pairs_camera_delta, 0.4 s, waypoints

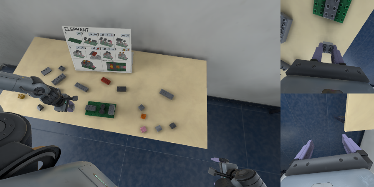R 366 373 633, 0 36 93, 7 -93 36, 94. L -438 88 834, 0 36 93, -2 93 -36, 31. Base. Camera 862, 0 -36 -93

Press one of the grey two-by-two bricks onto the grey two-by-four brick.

R: position x=+0 y=+0 z=+0 | L: position x=+95 y=-9 z=-13 rotation rx=+0.1 ry=+1.3 rz=+3.5 grip=-30 | base forward=+0 left=+0 turn_left=+0.0
